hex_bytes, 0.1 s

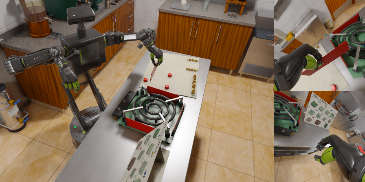R -334 781 914, 0 100 0, 63 0 -78, 24, tips 15 28 125, 23 66 125, 6 66 125, -10 40 66, -22 39 59. L 155 805 1216, 3 100 0, -93 3 37, 0, tips 15 -41 124, 23 -54 125, 7 -53 125, -10 -43 56, -22 -42 51. Base. Camera 1948, 2 65 76, 100 -3 0

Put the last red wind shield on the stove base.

7FB800801800800800C028008008008008008008008008008008008008008008009478717FE7F780880AFFF800800800800800800800800800800800800800800800800800800
